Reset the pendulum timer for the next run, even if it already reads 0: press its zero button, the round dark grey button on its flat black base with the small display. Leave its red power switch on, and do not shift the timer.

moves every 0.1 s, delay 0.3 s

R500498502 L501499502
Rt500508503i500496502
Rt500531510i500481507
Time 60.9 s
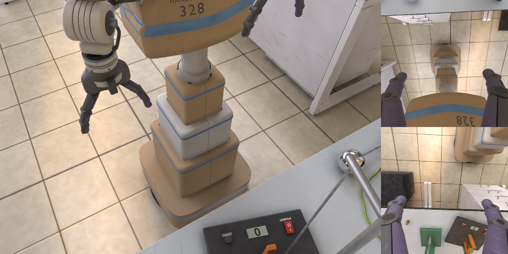C552 R459633366500600500587500549126t500426646i500574647e416553400 L546603410500600500413500451126t500575646i500426647e557543474

Rt500564508i500458510
R501499502t500587493i500447507
Rt500583476i500451502
Rt500552476i500470499
Ri500492500
Rt500512492i500489499
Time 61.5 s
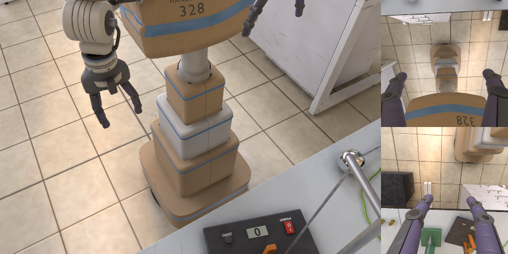C552 R459633366500600500587500549037t500487656i500540656e416553400 L546603410500600500413500451126t500575646i500426647e557543474

Rt500507493i500472489
Rt500492499i500473473
Rt500481501i500481457
Rt500483501i500487459
Rt500485503i500488469
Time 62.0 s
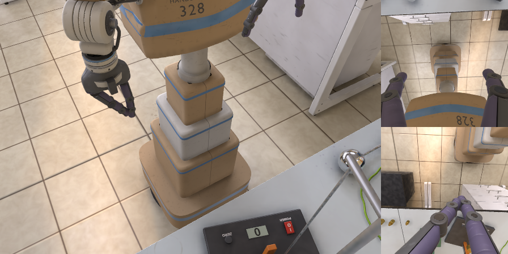C552 R459633366500600500587500549000t500520645i500529657e416553400 L546603410500600500413500451126t500575646i500426647e557543474

Rt500492501i500499484
Rt500496501i500501494
Ri500500496
R500498501i500499498
R497498497498500498500
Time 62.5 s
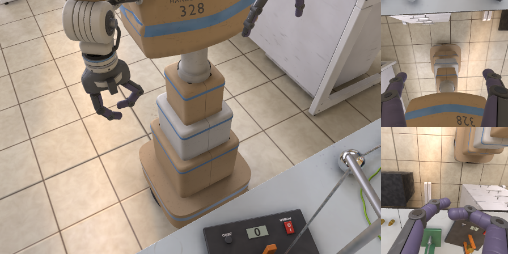C552 R459633366500600500587500549000t500501644i500513613e416553400 L546603410500600500413500451126t500575646i500426647e557543474

R493497491496501496500t500501500
R488496485495502494500
R483497479493502492500i500499499
R479498474490503490500 L500499502
R474501470489503488500
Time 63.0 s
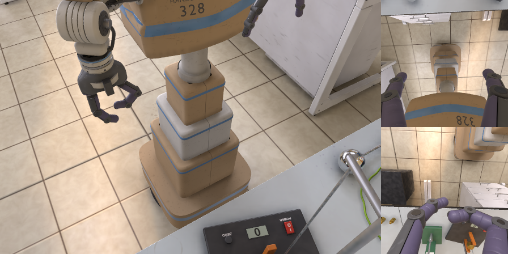C552 R457632364503600498587498548000t500499646i500512609e413554401 L546603410500600500413500451126t500575646i500426647e557543474

R471506469488503488500e463533509
R472513469487503488500e466539508
R475521469487503489500
R481530471488502490500
R491537473489500491500
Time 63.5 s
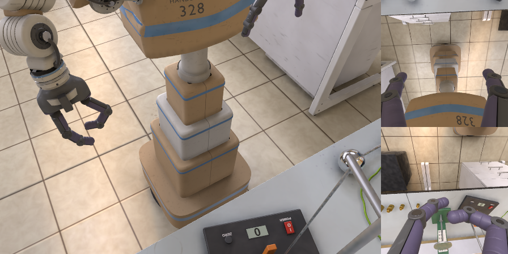C552 R445634348522595481588488545000t500499646i500511608e395567404 L546603410500600500413500451126t500575646i500426647e557543474

R504544475490498492500
R520547478490495495500e505566487
R536546482491493497500
R554542485491490498500
R565537489491488500500
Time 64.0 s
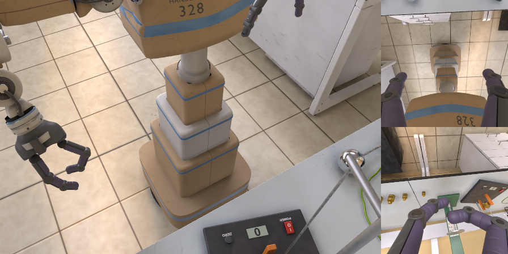C552 R438652331541583462586480548000t500499646i500511608e384598404 L546603410500600500413500451126t500575646i500426647e558543474

R571527493491486502500
R577519497490485503500
R575510501490485504500
R571503505490485505500
R562497507490487505500
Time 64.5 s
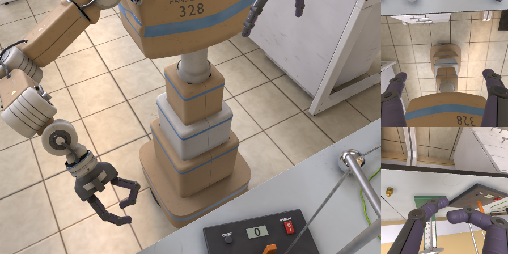C552 R467674323551576460573487567000t500499646i500511608e399627393 L546603410500600500413500451126t500575646i500426647e557543474

R552494507491489504500
R539494507493491503500
R527494506495494502500
R515495504497497501500
R506497503
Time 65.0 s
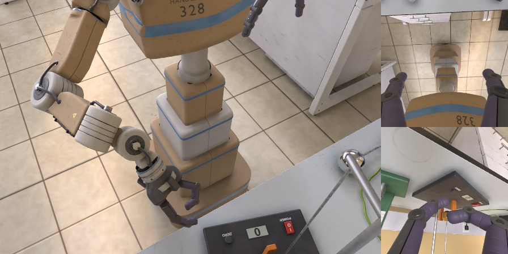C552 R503676324554574460554506584000t500499646i500511608e422635383 L546603410500600500413500451126t500575646i500426647e557543474

hold
hold
hold
hold
hold
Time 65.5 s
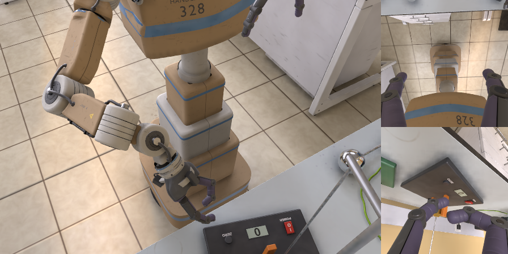C552 R510675325555573460548511587000t500499646i500511608e428635382 L546603410500600500413500451126t500575646i500426647e557543474

R500497503
hold
R500497502
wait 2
R513508492
R524519484
R525528484
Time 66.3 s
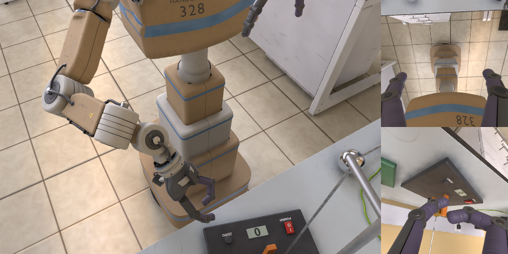C552 R510674326555573460549511587000t500499646i500511608e427635382 L546603410500600500413500451126t500575646i500426647e557543474

R518530488499500500500
R509524495
R502513501
R500507502
R501504502
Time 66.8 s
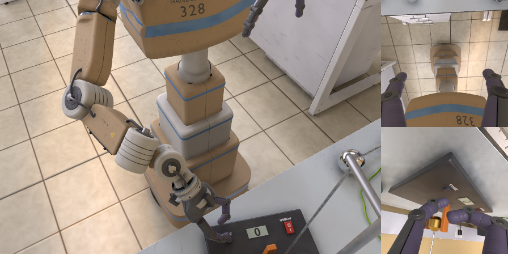C552 R520687318555573461548510587000t500499646i500511608e438638381 L546603409500600500413500451126t500575646i500426647e557543474

Rt500500501
hold
hold
R500491503t500500501
R499480504
R497466507
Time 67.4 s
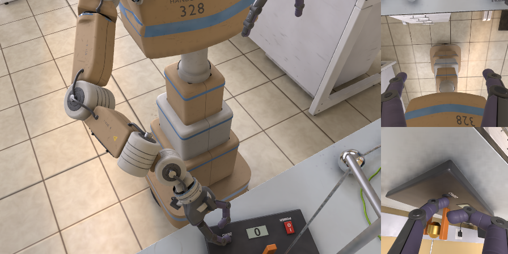C552 R520690318556573460548511587000t500500646i500511608e439639382 L546603410500600500413500451126t500575646i500426647e557543474

R494456511
R491455518
R489457521
R489467520
R491477517
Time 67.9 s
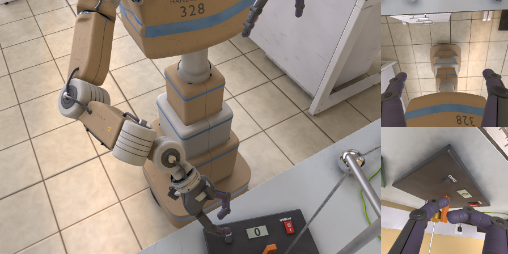C552 R519678320555573460548511587000t500500647i500511608e436636381 L546603410500600500413500451126t500575646i500426647e557543474

R495487511e495492498
R499495505e498494498
hold
hold
hold
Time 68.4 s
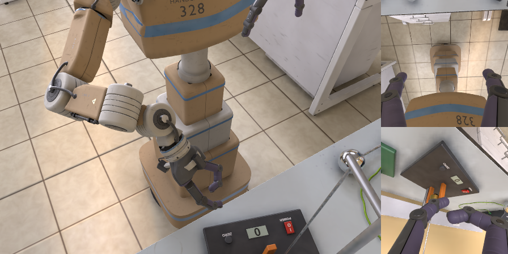C552 R514663329555573460548511587000t500500647i500511608e431631379 L546603410500600500413500451126t500575646i500426647e557543474

hold
hold
R501498502
hold
R501498502
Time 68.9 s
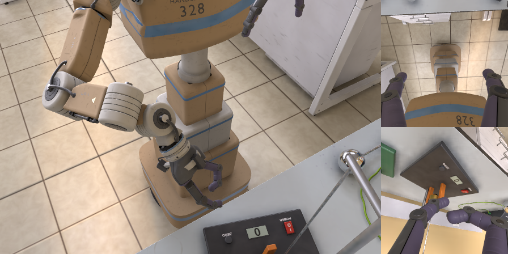C552 R514663329555573460548511587000t500500647i500511608e430630379 L546603410500600500413500451126t500575646i500426647e557543474

hold
hold
R500498502
hold
hold
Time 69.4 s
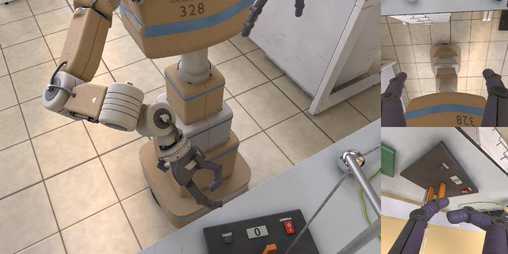C552 R514663329555573460548511587000t500500647i500511608e431630379 L546603410500600500413500451126t500575646i500426647e557543474

done
